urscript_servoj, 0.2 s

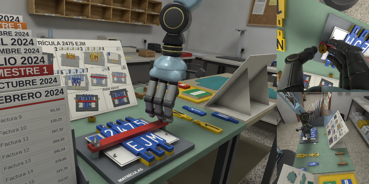R joints 8 40 23 120 -34 27 -80, 607 101 87, 0 -1 -100, -51 86 0, 33, tips 0 -29 176, 30 27 178, 0 27 178, -30 27 178. Torso joints 625. Base. Camera 97 511 335, 82 -49 -29, -49 -87 9
servoj([0.1413, 0.7014, 0.3936, 2.0884, -0.5988, 0.4654, -1.3934])
rq_move(199)
set_thumb([0.000, -0.029, 0.176])
set_index([0.030, 0.027, 0.178])
set_middle([0.000, 0.027, 0.178])
set_ring([-0.030, 0.027, 0.178])
set_torso([0.625])
set_base([0.000, 0.000, 0.0000])

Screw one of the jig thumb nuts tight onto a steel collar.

servoj([0.2443, 0.7355, 0.5164, 2.0857, -0.7332, 0.5117, -1.7653])
rq_move(200)
set_thumb([0.000, -0.030, 0.176])
set_index([0.030, 0.026, 0.178])
set_middle([0.000, 0.028, 0.179])
set_base([0.000, 0.000, -0.0001])
